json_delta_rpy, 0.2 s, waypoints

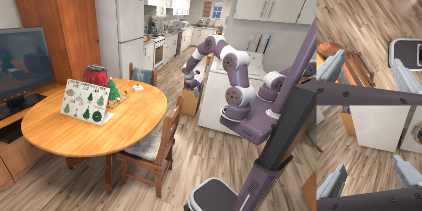R 89 -468 221, 70 -50 -51, -53 -84 10, 94. L 485 32 287, 2 -44 -90, -99 14 -9, 94. Base. Camera -289 933 822, 69 -52 -50, -57 -82 6

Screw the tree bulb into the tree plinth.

{"right": {"position": {"x": -0.1, "y": 0.8, "z": 0.4}}, "left": {"position": {"x": -0.1, "y": 0.8, "z": 0.0}, "rotation": {"roll": 0.0, "pitch": 0.3, "yaw": 0.1}}, "base": {"forward": 0.1, "left": -9.2, "turn_left": 1.0}}
